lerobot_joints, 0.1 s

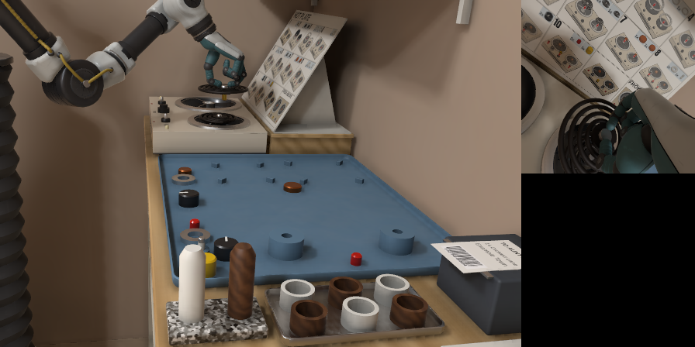R joints 31 9 94 -13 -94 31, 551 -343 142, 0 0 -100, 79 -62 0, 7, tips 16 30 108, 18 59 109, 7 45 63, -10 43 56, -22 42 51. Torso joints 423. Base. Camera -428 -1216 369, 75 58 -32, 62 -78 6
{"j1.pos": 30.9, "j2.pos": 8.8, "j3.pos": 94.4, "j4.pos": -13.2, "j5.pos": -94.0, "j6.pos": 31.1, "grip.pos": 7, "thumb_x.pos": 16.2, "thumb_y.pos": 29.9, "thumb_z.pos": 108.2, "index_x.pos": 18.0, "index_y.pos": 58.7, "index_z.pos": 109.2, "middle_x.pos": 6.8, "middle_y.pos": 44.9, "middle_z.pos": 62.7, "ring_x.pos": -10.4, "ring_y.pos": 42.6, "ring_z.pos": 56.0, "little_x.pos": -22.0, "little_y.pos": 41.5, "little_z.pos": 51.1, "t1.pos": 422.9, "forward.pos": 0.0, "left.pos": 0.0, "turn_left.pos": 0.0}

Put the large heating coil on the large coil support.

{"j1.pos": 30.8, "j2.pos": 9.2, "j3.pos": 94.6, "j4.pos": -12.7, "j5.pos": -94.1, "j6.pos": 31.2, "grip.pos": 0, "thumb_x.pos": 16.2, "thumb_y.pos": 41.7, "thumb_z.pos": 99.2, "index_x.pos": 22.1, "index_y.pos": 41.5, "index_z.pos": 98.1, "middle_x.pos": 6.8, "middle_y.pos": 44.9, "middle_z.pos": 62.7, "ring_x.pos": -10.7, "ring_y.pos": 43.0, "ring_z.pos": 56.5, "little_x.pos": -21.6, "little_y.pos": 41.5, "little_z.pos": 51.2, "t1.pos": 423.0, "forward.pos": 6.8, "left.pos": 33.5, "turn_left.pos": 1.3}
